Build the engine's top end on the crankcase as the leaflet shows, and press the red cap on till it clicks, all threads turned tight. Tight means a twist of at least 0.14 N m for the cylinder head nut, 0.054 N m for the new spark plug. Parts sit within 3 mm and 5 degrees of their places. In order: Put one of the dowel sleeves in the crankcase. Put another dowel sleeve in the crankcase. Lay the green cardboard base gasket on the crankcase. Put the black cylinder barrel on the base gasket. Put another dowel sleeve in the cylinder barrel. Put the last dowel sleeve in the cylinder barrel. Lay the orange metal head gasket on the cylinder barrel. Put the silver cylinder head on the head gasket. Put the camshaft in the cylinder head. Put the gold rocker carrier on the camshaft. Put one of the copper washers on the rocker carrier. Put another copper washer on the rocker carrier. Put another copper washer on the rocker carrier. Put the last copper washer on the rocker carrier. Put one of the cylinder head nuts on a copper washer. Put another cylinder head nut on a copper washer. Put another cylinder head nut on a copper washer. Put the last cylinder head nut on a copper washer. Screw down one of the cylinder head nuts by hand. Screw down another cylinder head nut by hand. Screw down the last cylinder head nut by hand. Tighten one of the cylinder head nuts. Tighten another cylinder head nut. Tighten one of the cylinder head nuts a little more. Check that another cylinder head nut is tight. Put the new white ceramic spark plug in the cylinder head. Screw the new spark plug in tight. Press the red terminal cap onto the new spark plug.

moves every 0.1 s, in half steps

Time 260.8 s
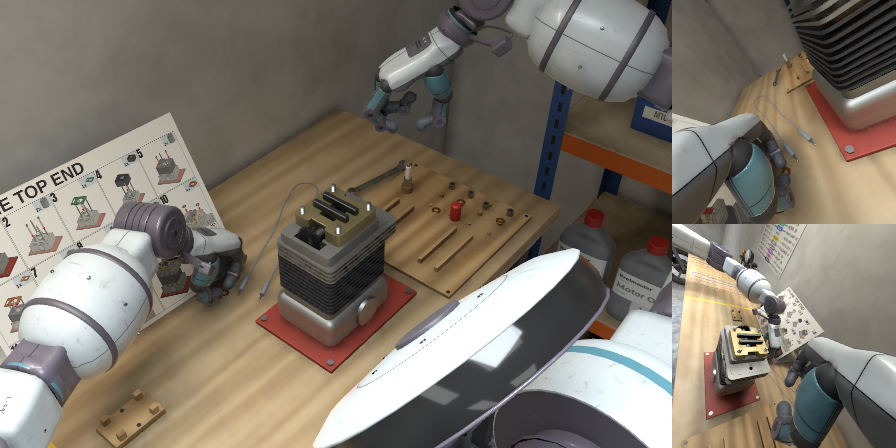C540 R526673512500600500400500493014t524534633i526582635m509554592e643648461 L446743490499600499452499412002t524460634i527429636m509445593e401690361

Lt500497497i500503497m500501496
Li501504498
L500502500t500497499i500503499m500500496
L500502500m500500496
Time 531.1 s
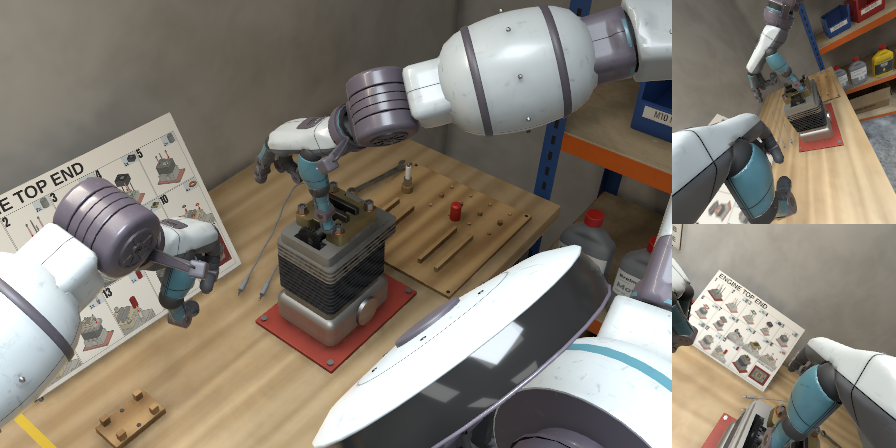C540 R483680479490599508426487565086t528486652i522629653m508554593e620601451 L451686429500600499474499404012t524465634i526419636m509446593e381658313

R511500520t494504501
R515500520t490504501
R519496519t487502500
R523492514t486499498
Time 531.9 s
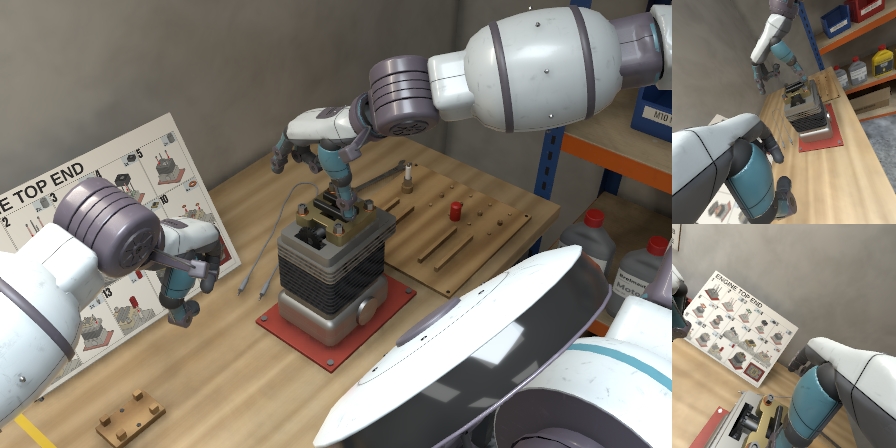C540 R490678480489599509425486565085t518487651i522629653m508554593e628606450 L451686429500600499474499404012t524465634i526419636m509446593e381658313

R517506483t503498500
R507502493
hold
hold
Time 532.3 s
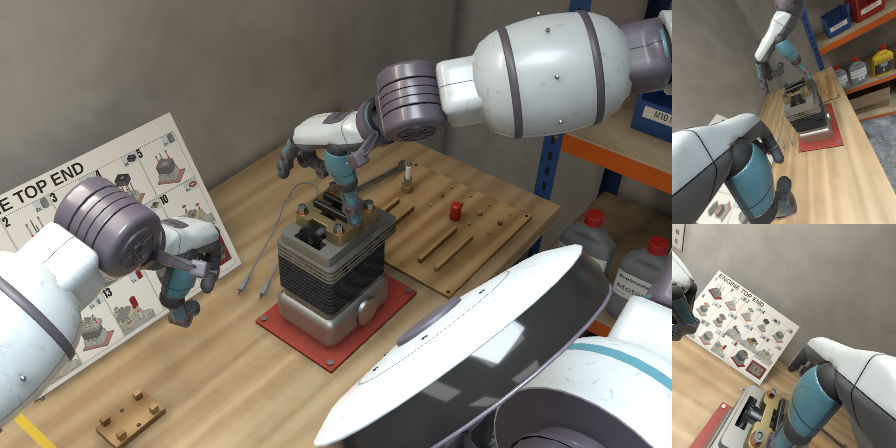C540 R492678478490599509425486565086t521486652i522629653m508554593e631607449 L452686430500600499474499404012t524465634i526419636m509446593e381658313

hold
Rt501500500
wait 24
R500502500
R497510494
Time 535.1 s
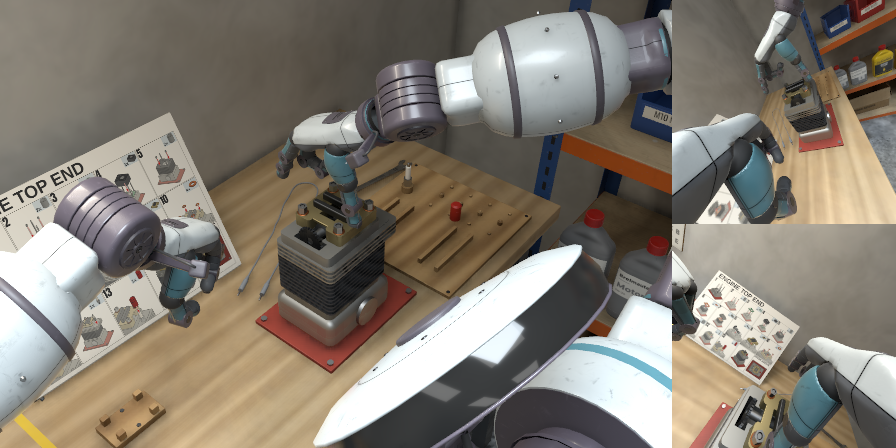C540 R491678478490599509425487565086t522486652i522629653m508554593e630607449 L451686430500600499474499404012t524465634i526419636m509446593e381658313

R494516489
R486514488
R480506491
R477502494
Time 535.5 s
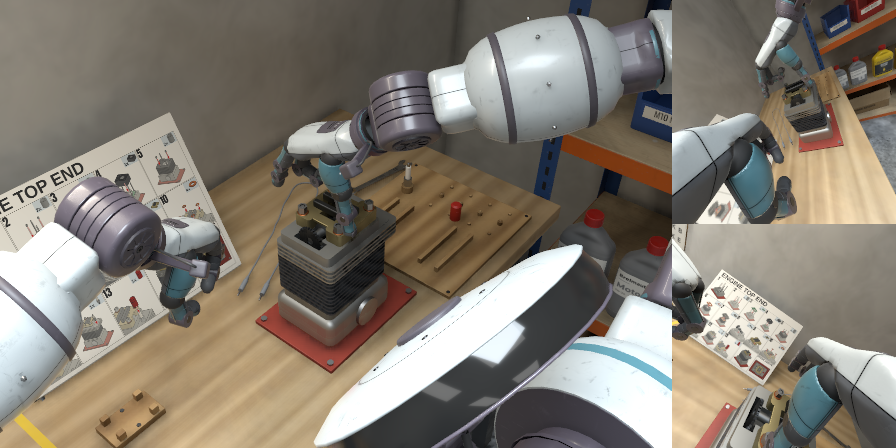C540 R489681476490599509425487565086t522486652i522629653m508554593e627605450 L452686430500600499474499404012t524465634i526419636m509446593e381658313

R477500496
R478500502t500502501
R479500508t500503501
R484502515t500505501
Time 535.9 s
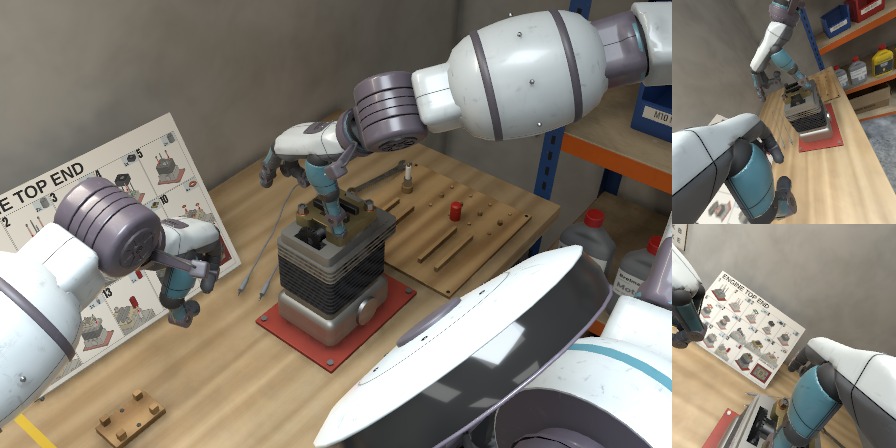C540 R485681476490599509425487565090t522481650i522629653m508554593e622602450 L452686429500600499474499404012t524465634i526419636m509446593e381658313

R489500520t499507502
R498500523t497507502
R504502524t495505501
R512502522t493503500
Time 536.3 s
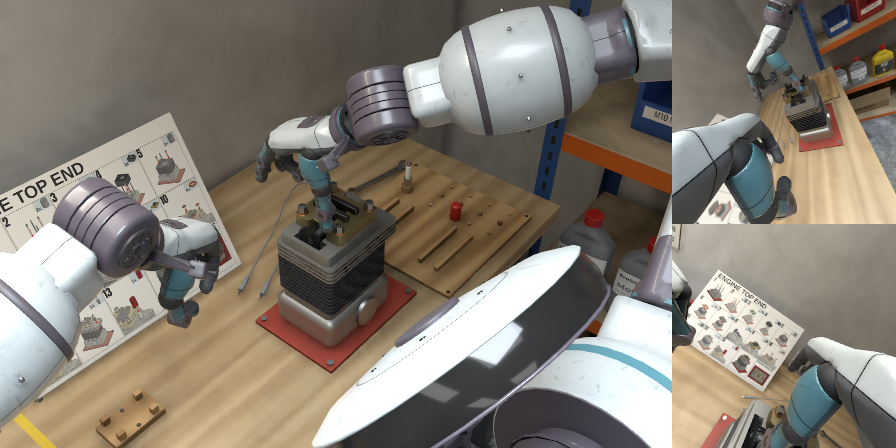C540 R483680479490599508426487566084t528488652i522629653m508554593e620602451 L451686429500600499474499404012t524465634i526419636m509446593e381658313

R517500519t490502500
R519496519t486502499
R523490516t484500499
R526486510
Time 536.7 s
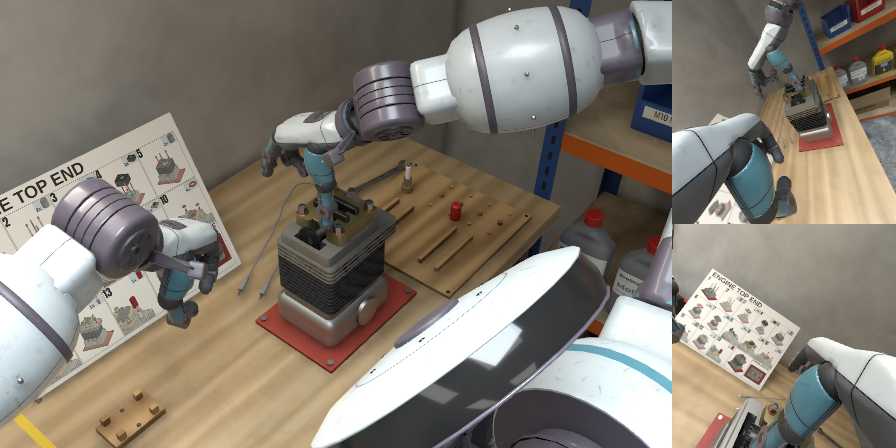C540 R485679481489599509427486567080t535492653i522629653m508554593e623604451 L451686429500600499474499404012t524465634i526419636m509446593e381658313

R528486499t480497498
R527494481t492496498
R524500474t499497499
R515504481t504497500
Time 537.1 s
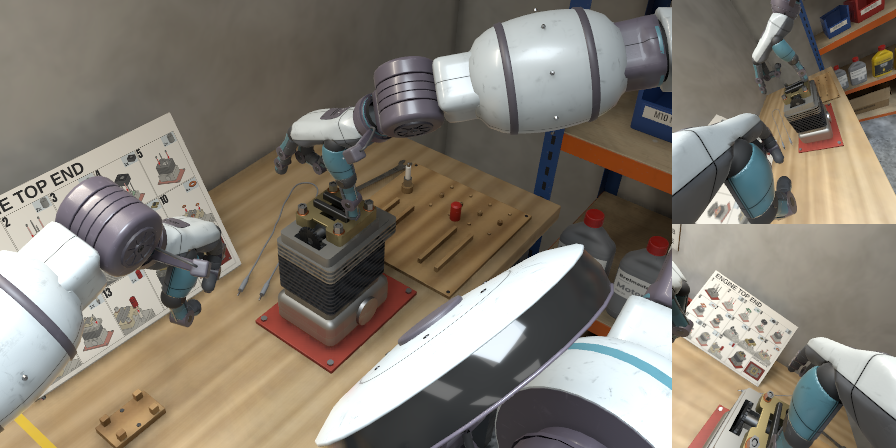C540 R491678479489599509425486565083t515489651i522629653m508554593e630607450 L452686430500600499473499404012t524465634i526419636m509446593e381658313

R505504493t506498501
R500502500t504499501
hold
hold
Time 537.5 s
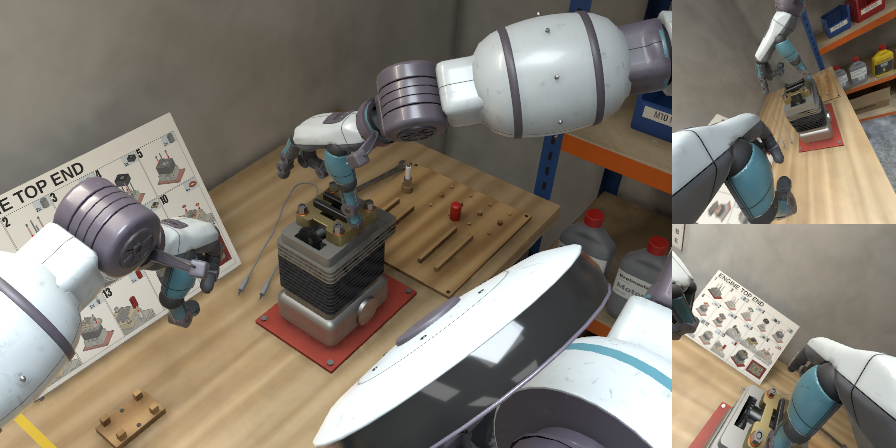C540 R492678478490599509425487565085t521486652i522629653m508554593e631607449 L451686430500600499474499404012t524465634i526419636m509446593e381658313

hold
hold
hold
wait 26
R500476500
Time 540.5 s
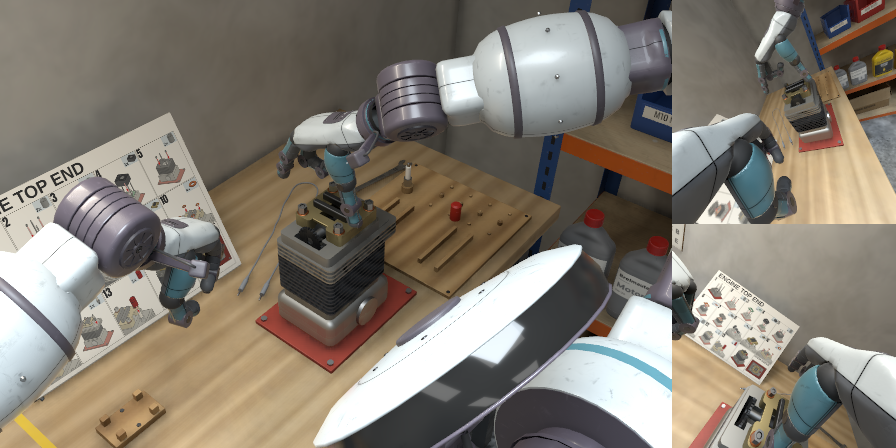C540 R492678478490599509425487565085t522487652i522629653m508554593e631607449 L451686430500600499474499404012t524465634i526419636m509446593e381658313

R500456500
R500460498
hold
hold
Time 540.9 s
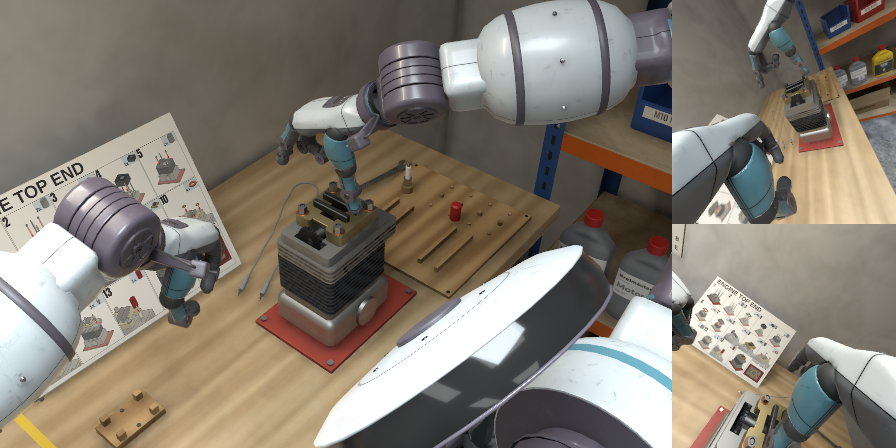C540 R492672478490599509425486565085t522487652i522629653m508554593e631606448 L452686429500600499474499404012t524465634i526419636m509446593e381658313

hold
hold
hold
hold
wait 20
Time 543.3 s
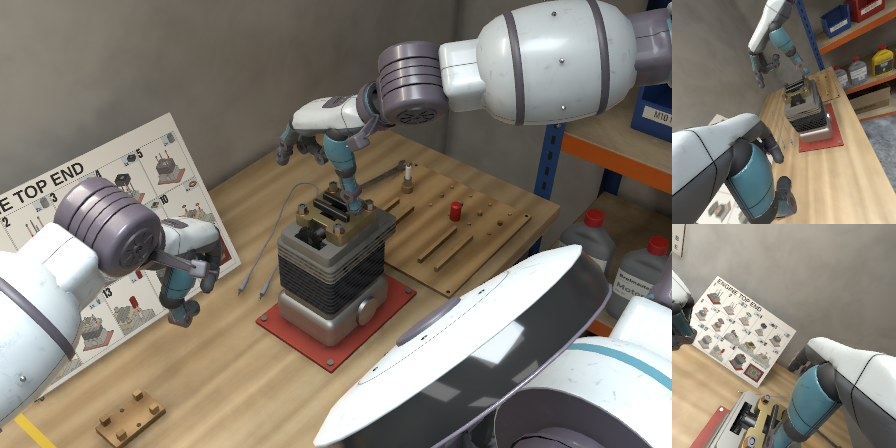C540 R492672478490599509425487565085t522487652i522629653m508554593e631606448 L451686430500600499474499404012t524465634i526419636m509446593e381658313

R504502497500490498500t500501500i500491502
R505506495498480498500t500504501i500488502
R509508492497470496500t500507501i500486501
R511510490497464496500t500510501i500489500
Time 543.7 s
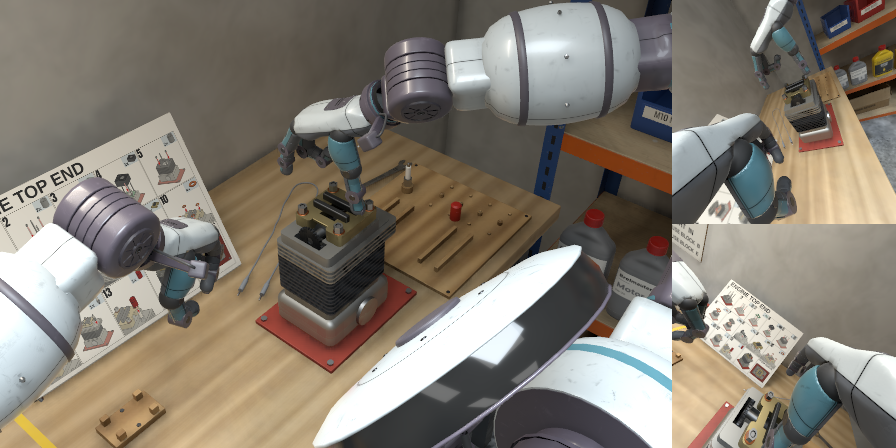C540 R493673477491599507417488555075t522490653i522617654m508554593e634611450 L451686429500600499474499404012t524465634i526419636m509446593e381658313

R512510488497460496500t499511500i499490500
R512512486497460494500t499511500i499490499
R510512486497460494500t500511500i500489493
R508510487497460494500t500511500i502489488
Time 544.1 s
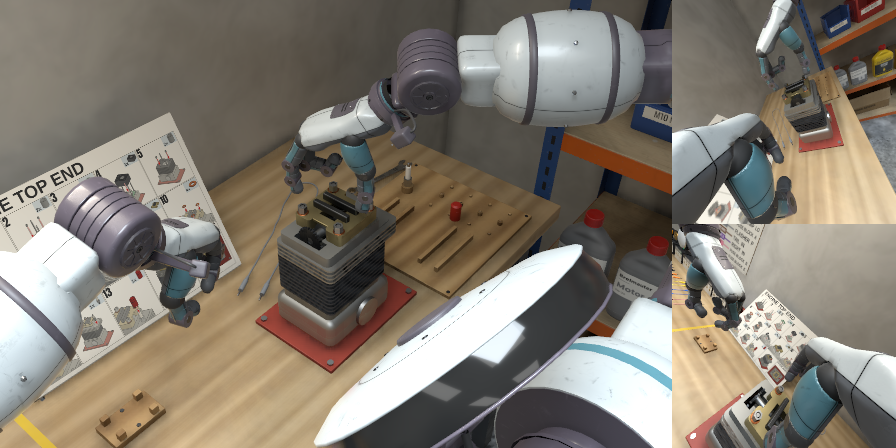C540 R495675474493600503405492529054t521504653i521603652m508554593e638622454 L452686430500600499474499404012t524465634i526419636m509446593e381658313

R510512488497460494500t501510497i503490484
R510512486499460494500t501510490i503491488
R510510486499460494500t502511483i502491493
R510512486499460494500t502509483i502491498
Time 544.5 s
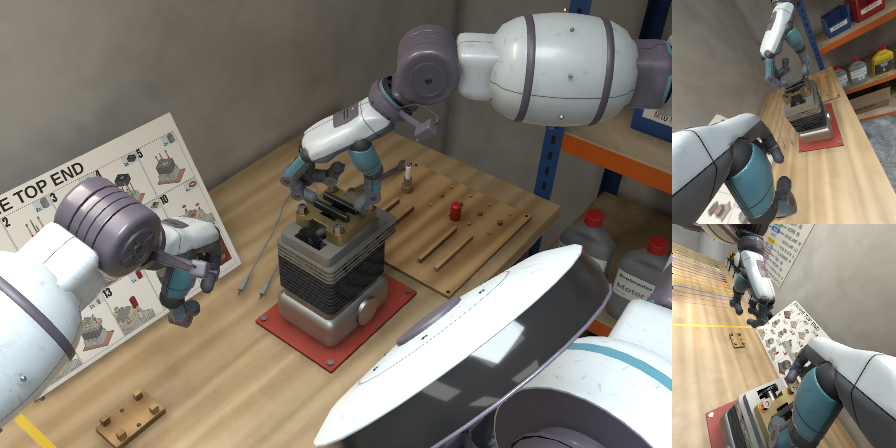C540 R497678471496600501400496501033t523519644i525589636m508554593e637629458 L452686430500600499474499404012t524465634i526419636m509446593e381658313

R510512486499460494500t501508489i501491499
R508514487499462494500t500508496i501490500
R505516491499476496500t500509499i500495500
R504520497500490498500t500507499i500495500
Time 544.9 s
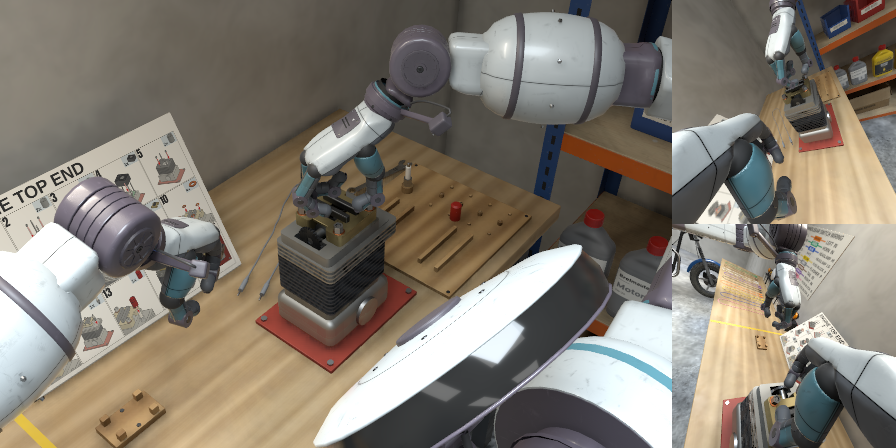C540 R499680468500600500403500476017t524529634i526578635m508554593e635631461 L451686430500600499474499404012t524465634i526419636m509446593e381658313

R502514500t500507500i500497500
Rt500508500
Rt500498500
Rt501500499i501496499m500500498
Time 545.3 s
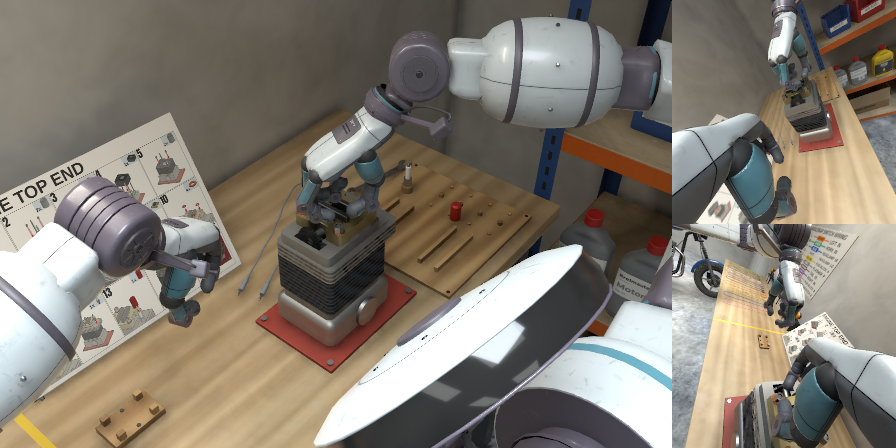C540 R499682468500600500403500475007t524537633i526576635m508554593e635632461 L452686430500600499474499404012t524465634i526419636m509446593e381658313

Rt500499500i500499500m500501500
Rt500503500m500500501
Rt500504500i500502500
Rt500501500i500501500
Rt500502499i500498499m500500498
Rt500503500i499500500m500500499
Rt500502500i500499500
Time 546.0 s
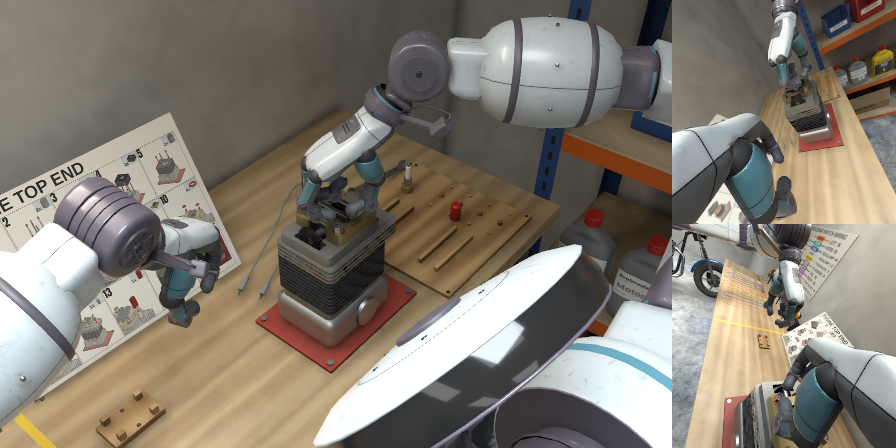C540 R499682468500600500403500476005t524539633i527574635m509554592e635632461 L451686430500600499474499404012t524465634i526419636m509446593e381658313

Rt500502501i500501501m500500501
Rt500501500
Ri500501500
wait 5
R498510498500500498500
R498518498
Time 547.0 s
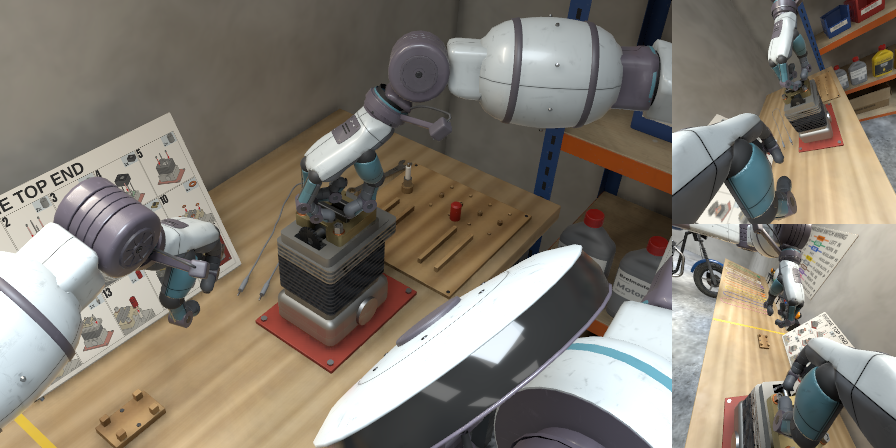C540 R499683468500600500403500476003t525541633i527575635m509554593e635632462 L452686430500600499474499404012t524465634i526419636m509446593e381658313

R498520498
R500516500
hold
hold
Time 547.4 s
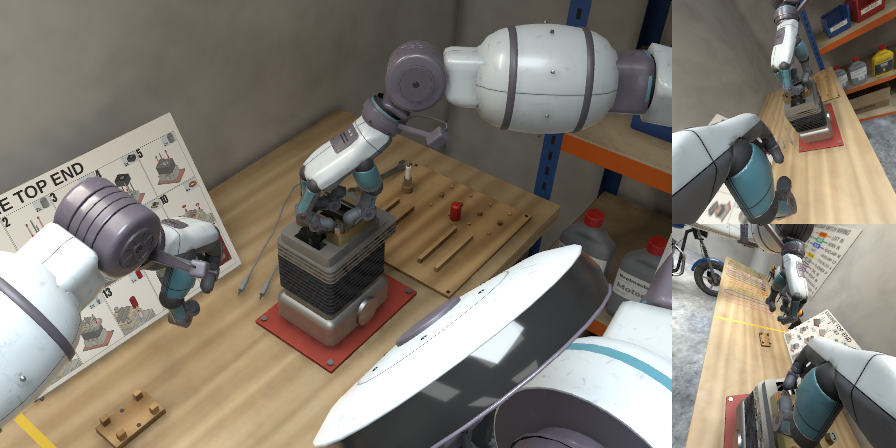C540 R499686468501600500403501476003t525541633i527575635m509554593e634632462 L451686430500600499474499404012t524465634i526419636m509446593e381658313

R500500500
hold
Rt500501500i500498500
Rt499505500i500495500
hold
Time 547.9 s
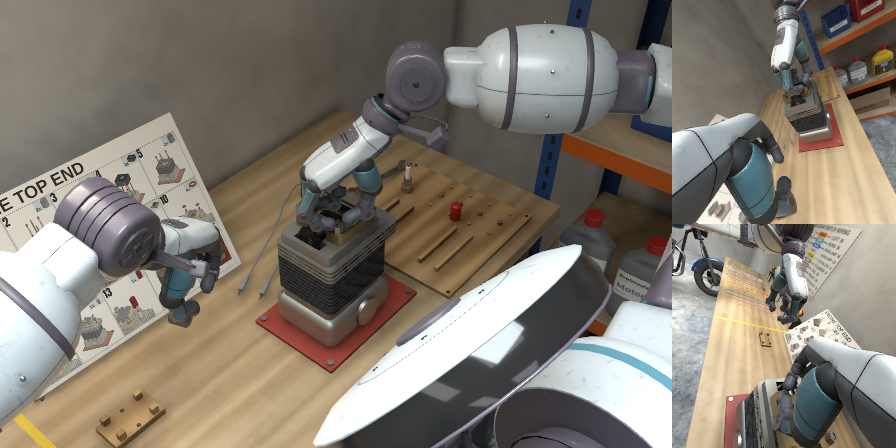C540 R499686468501600500403500476000t524544633i527573636m509554593e634632462 L451686430500600499474499404012t524465634i526419636m509446593e381658313

Rt500504500i500498500
Rt500503500i500500499
Rt501505497i501493496m500500499
Rt502511494i503487493m500500496
Rt503516490i504481489
Rm500500496
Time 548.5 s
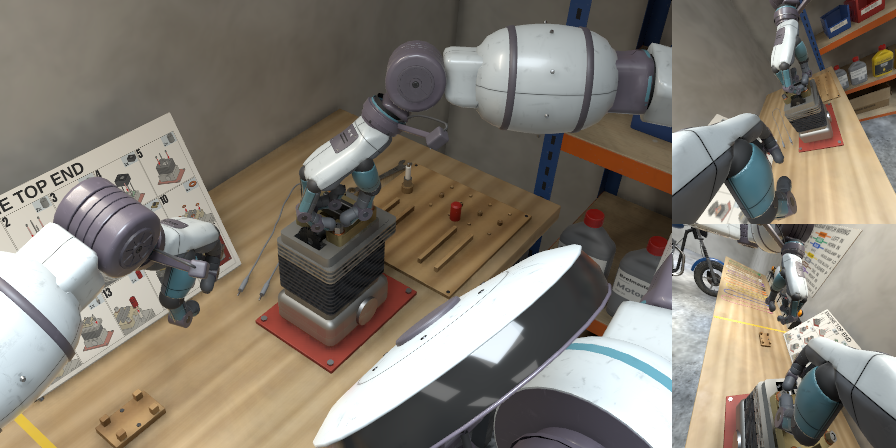C540 R499686468501600500403501476000t524546633i527573636m509554590e634632462 L451686430500600499474499404012t524465634i526419636m509446593e381658313

Rt502517490m500500496
Rm500500496
Rt503517490m500500496
Rm500500496
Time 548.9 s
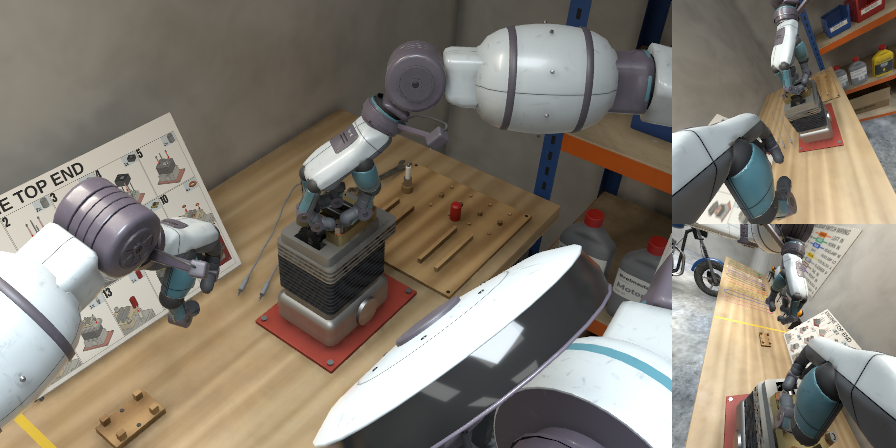C540 R499686468501600500403501476000t524546633i527573636m509554585e634632462 L451686430500600499474499404012t524465634i526419636m509446593e381658313

hold
Rm500500496
hold
hold
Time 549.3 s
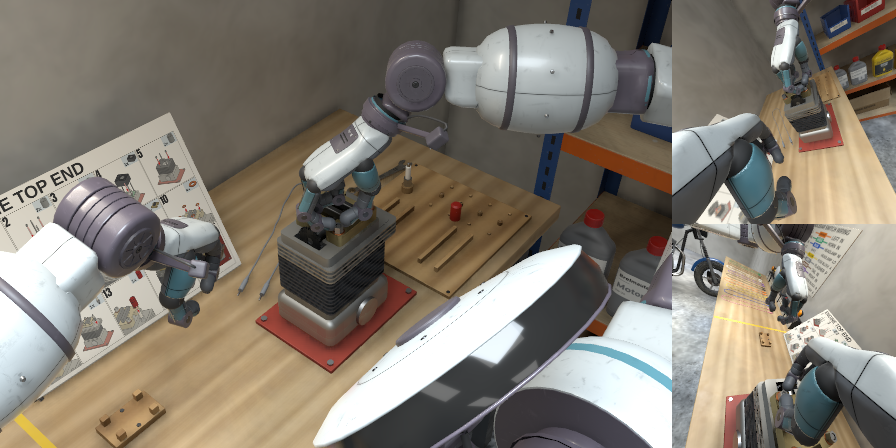C540 R499686468501600500403501476000t524546633i527573636m509554580e634632462 L451686430500600499474499404012t524465634i526419636m509446593e381658313

Ri504481490m500501498
hold
hold
R502502500500502500500
R502502500500516500500
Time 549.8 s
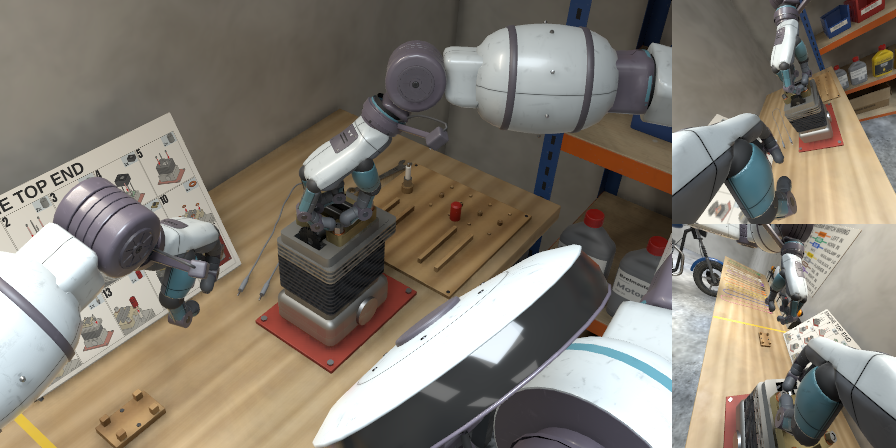C540 R499686468501600500403501477000t524545634i527572636m509555578e634632462 L451686430500600499474499404012t524465634i526419636m509446593e381658313

R502502500500532500500
R504502501500540500500
R504502501500540500500
R504502501500540500500
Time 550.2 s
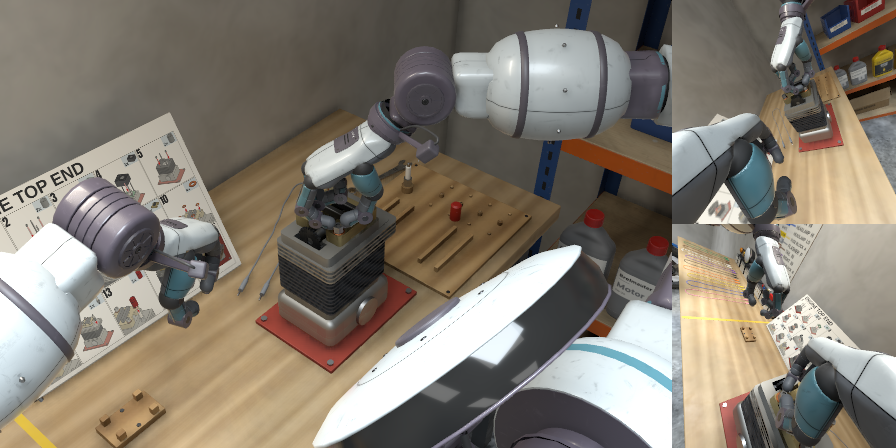C540 R499686468501600499400501504000t523545634i527572636m509555578e637630459 L451686429500600499474499404012t524465634i526419636m509446593e381658313

R504502501500538500500
R504500499502526500500
hold
hold
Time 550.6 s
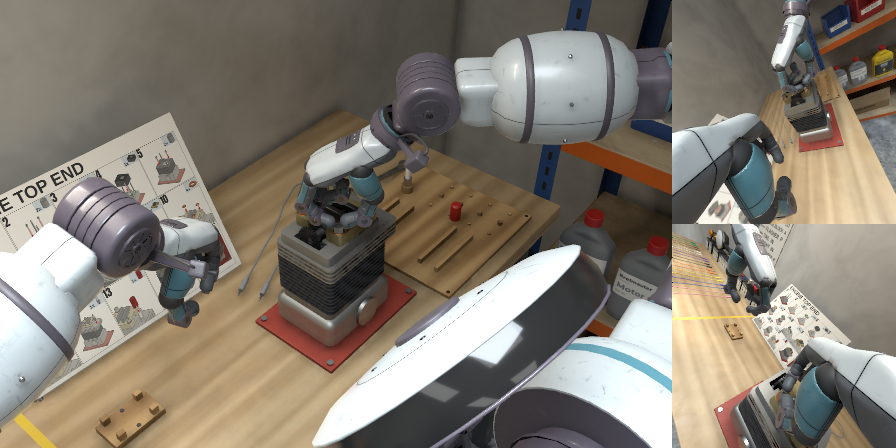C540 R499686468501600500402501519000t523546634i527572636m509555578e638627457 L451686430500600499474499404012t524465634i526419636m509446593e381658313

hold
R502502502500512500500
R504502501500526500500
R504502499500532500500
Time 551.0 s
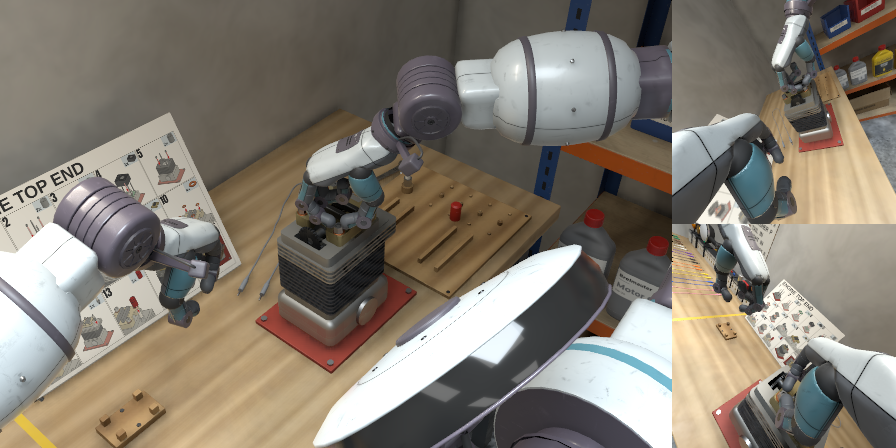C540 R499686468501600500404501530000t523546634i527572636m509555578e638625455 L451686429500600499474499404012t524465634i526419636m509446593e381658313

R504502499500530500500
R504502499500520500500
hold
hold
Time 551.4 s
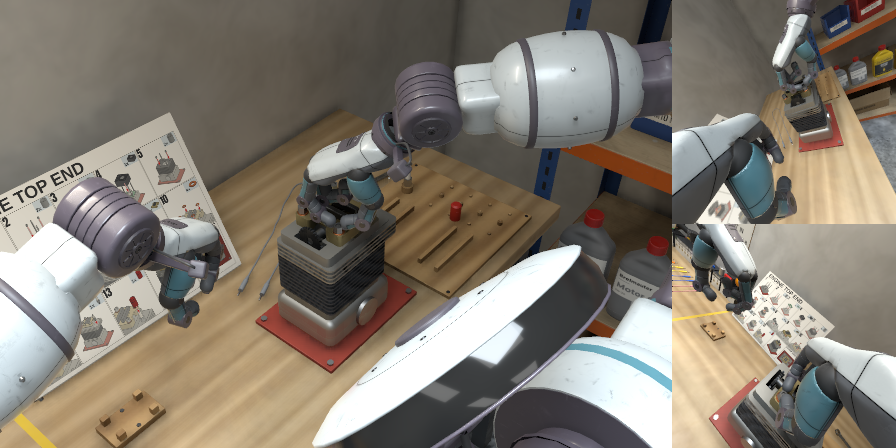C540 R499686468501600500408501540000t523545634i527572636m509555578e638620453 L451686429500600499474499404012t524465634i526419636m509446593e381658313

hold
R502502500500516500500
R504502499500530500500
R504502499500524500500
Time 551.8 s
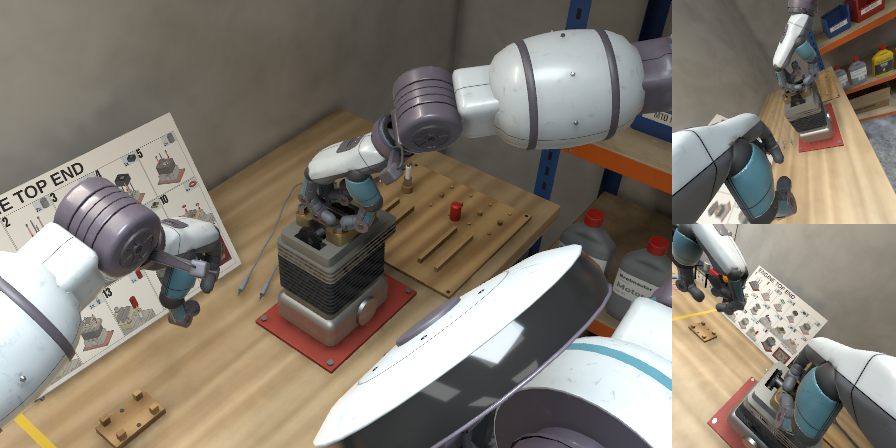C540 R500686468500600500414501551000t523546634i527572636m509555578e637617452 L451686429500600499474499404012t524465634i526419636m509446593e381658313

hold
R502502500
hold
R502502500500504500500
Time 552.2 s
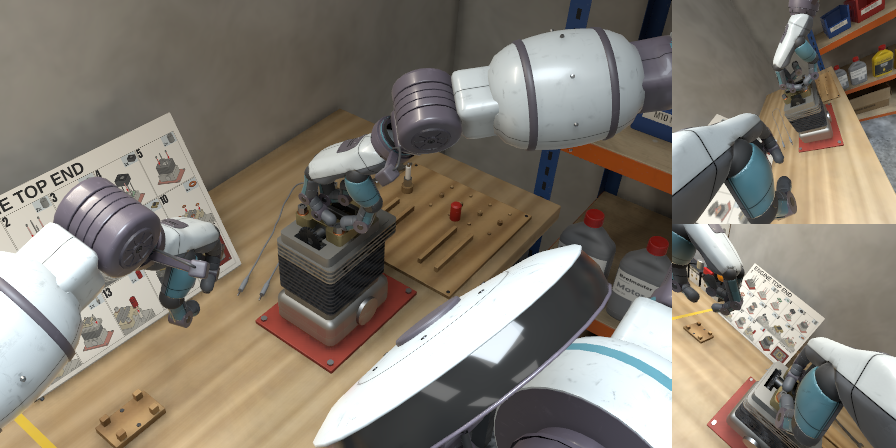C540 R500686468500600499415501552000t523545634i527572636m509555578e636616451 L451686430500600499474499404012t524465634i526419636m509446593e381658313

R502502500500518500500e489472486
R502502500500528500500
R502502498500522500500
R502502500500510500500
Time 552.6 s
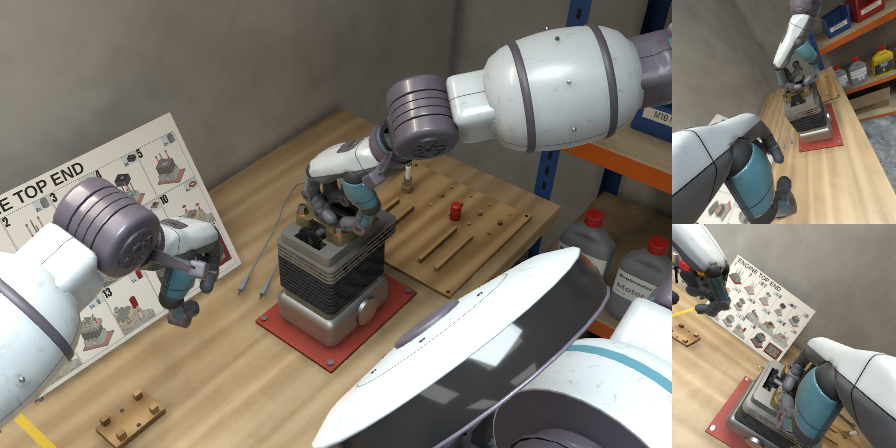C540 R500686468500600499423500563000t522545634i527572636m509555578e634610449 L451686429500600499474499404012t524465634i526419636m509446593e381658313

Rt505518489i504482489
hold
R502502500500504500500
R502502498500516500500
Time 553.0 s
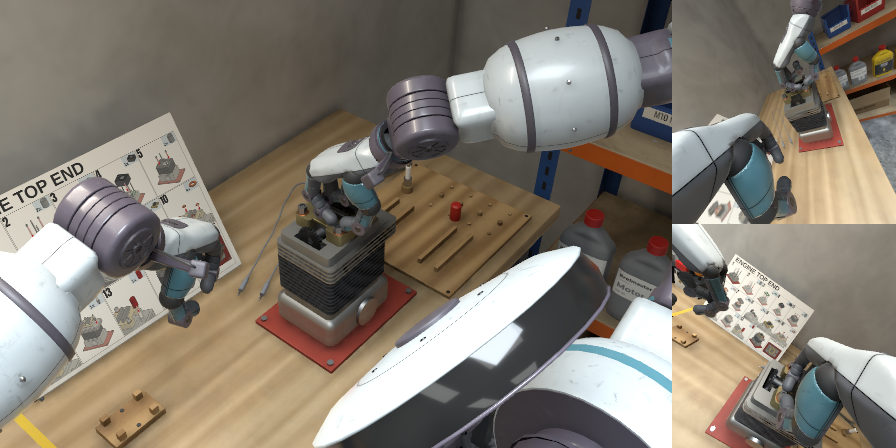C540 R500686468500600499424500565000t523545634i527572636m509555578e634610448 L451686430500600499474499404012t524465634i526419636m509446593e381658313

R502502498500528498500
R502502498500524498500
hold
hold
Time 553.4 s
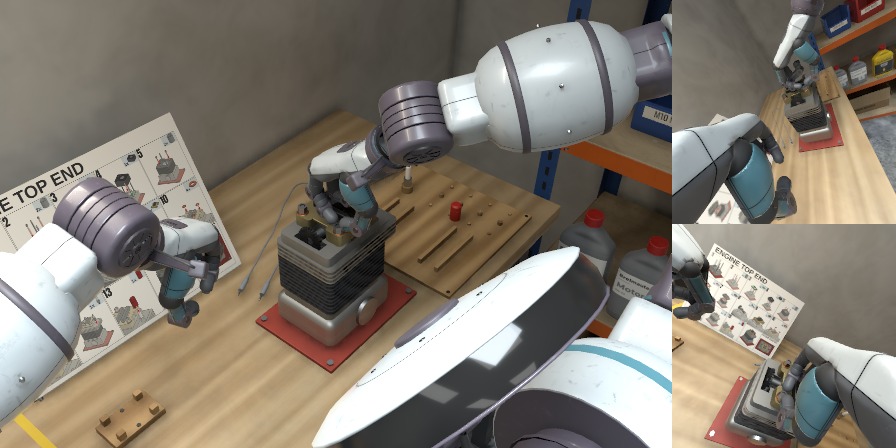C540 R500686468500600499433501574000t522545634i527572636m509555578e631604446 L451686430500600499474499404012t524465634i526419636m509446593e381658313

hold
Rt512518489
hold
hold
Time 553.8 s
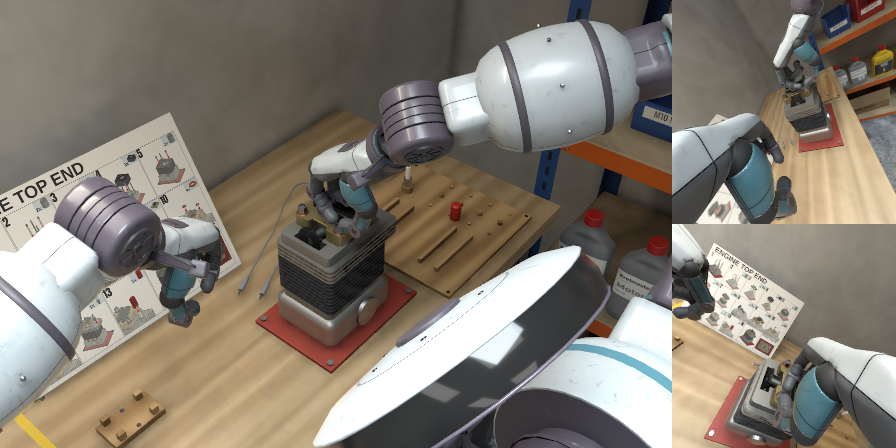C540 R500686468500600499433501574000t527545634i527572636m509555578e631604446 L452686430500600499474499404012t524465634i526419636m509446593e381658313

Rt510518489
Rt510518489
hold
Rt508518489
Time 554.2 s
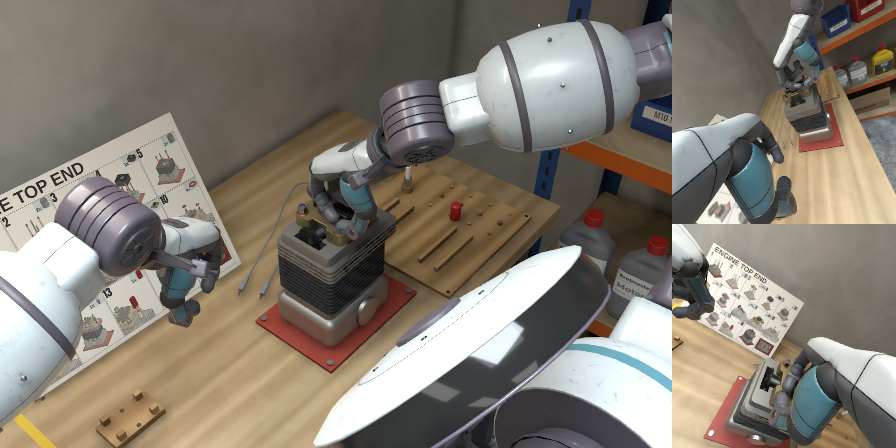C540 R500686468500600499433501574000t532544634i527572636m509555578e631604446 L452686430500600499474499404012t524465634i526419636m509446593e381658313

hold
hold
Rt505509495i502491495
Rt499500500i500499500
Ri500501500
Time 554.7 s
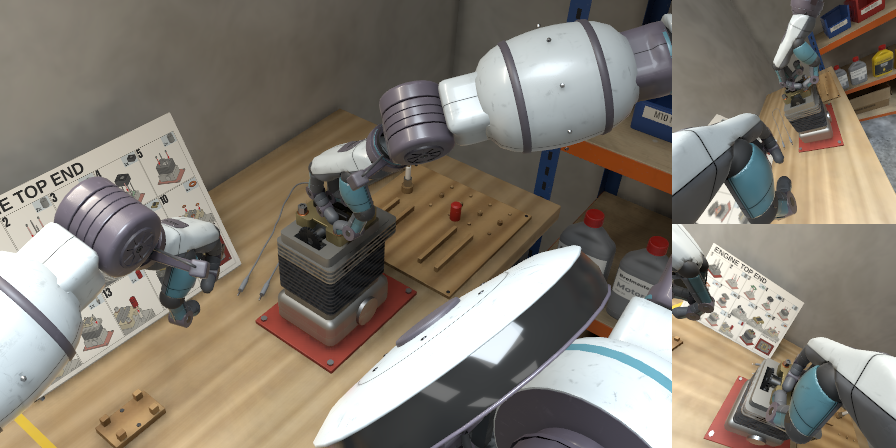C540 R500686468500600499433501574000t536545633i527572636m509555578e631604446 L452686430500600499474499404012t524465634i526419636m509446593e381658313

Rt496497501
Ri500501500
Rt500497500i500501500
Ri500503500
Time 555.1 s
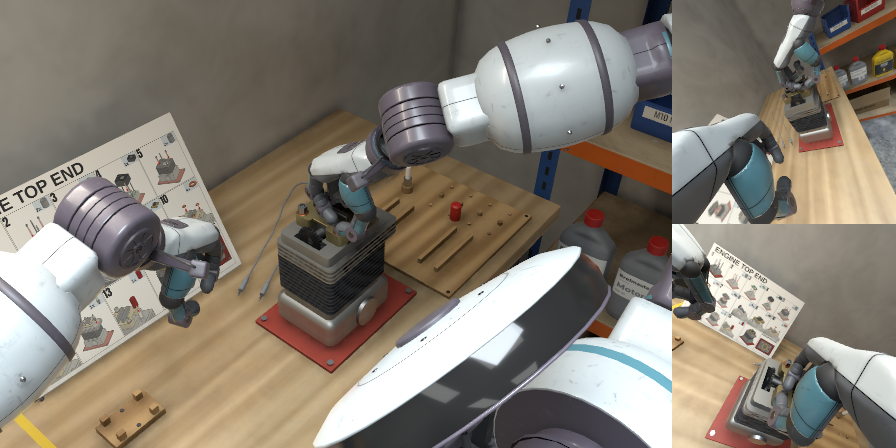C540 R500686468501600499433501574002t532542634i527574636m509555578e630604446 L451686430500600499474499404012t524465634i526419636m509446593e381658313

hold
Rt500499500
Rt496499500m500499506
Rt494500500i500499500m500498509
